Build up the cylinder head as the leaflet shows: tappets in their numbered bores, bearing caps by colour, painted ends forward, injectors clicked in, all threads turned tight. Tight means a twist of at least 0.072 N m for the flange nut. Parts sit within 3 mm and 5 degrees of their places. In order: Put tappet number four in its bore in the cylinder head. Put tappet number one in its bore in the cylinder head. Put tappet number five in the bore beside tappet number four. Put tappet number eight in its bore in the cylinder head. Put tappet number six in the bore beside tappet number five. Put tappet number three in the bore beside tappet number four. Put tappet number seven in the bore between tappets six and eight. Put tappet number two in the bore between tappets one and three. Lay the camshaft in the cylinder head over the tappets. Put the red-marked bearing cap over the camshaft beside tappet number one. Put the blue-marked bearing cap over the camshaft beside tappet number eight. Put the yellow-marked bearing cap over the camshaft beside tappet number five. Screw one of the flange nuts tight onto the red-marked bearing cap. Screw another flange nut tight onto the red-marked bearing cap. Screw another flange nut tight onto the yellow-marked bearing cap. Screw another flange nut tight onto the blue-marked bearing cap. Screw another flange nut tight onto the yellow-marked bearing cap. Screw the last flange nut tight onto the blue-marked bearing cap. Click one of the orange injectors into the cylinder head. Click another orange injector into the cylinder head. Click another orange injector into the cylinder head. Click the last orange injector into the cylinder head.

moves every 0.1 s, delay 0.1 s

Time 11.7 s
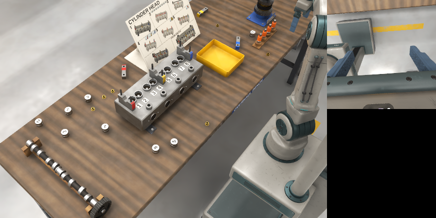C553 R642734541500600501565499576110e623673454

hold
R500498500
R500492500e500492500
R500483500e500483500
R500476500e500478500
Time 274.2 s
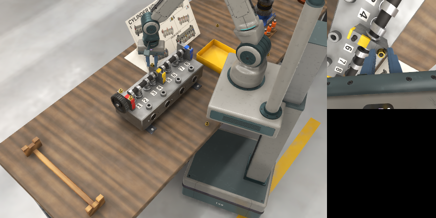C553 R488780525500600500400500497022e550659531

R501500500500443500500
R500500500499443500500
R500500500499443500500
R500500501500445500500
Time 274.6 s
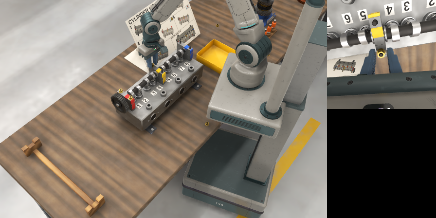C553 R488780525500600500443500418022e551662540

R500500501500453500500
R500499500500465500500
R500500500500481500500
R500500500500493500500
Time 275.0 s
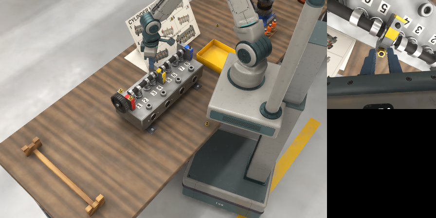C553 R488780525500600500491500400022e551663545

hold
R500500500500500500484
hold
hold
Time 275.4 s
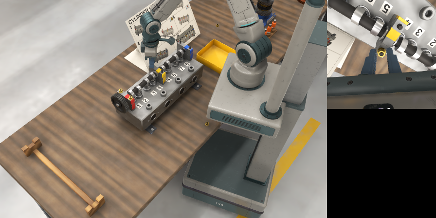C553 R488780525500600500493500400012e551664545

hold
hold
hold
R500500500500513500500
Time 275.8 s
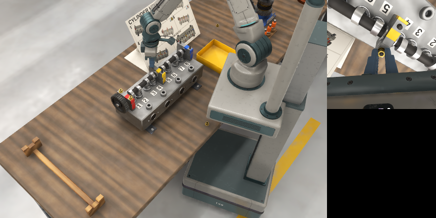C553 R488780525500600500493500400012e551664545

R500500500500527500500
R500500500500540500500
R500500499500549500500
R500500499500554500500
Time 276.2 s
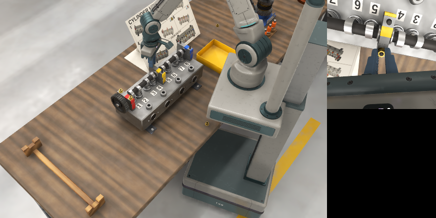C553 R488780525500600500443500418012e551662540

R500500499500555500500
R500500499501554500500
R500500499501554500500
R500500499500555500500
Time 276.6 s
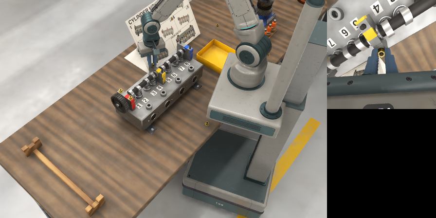C553 R488780525500600500404500474012e550660534

R500500499500555500500
R500500499500555500500
R500500499500555500500
R500500499500555500500
